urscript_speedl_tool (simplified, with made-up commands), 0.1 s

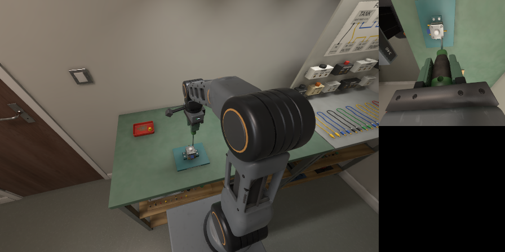R 17 478 448, 0 100 0, -37 0 93, 31. Base. Head -15 47. Camera 714, 0 73 68, 100 0 0

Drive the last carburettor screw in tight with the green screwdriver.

speedl(in_tool([0.006, -0.004, 0.001, 0.00, 0.00, -2.17]), a=5)
rq_move(190)
set_base([0.000, 0.000, 0.00])
set_head([0.00, 0.00])
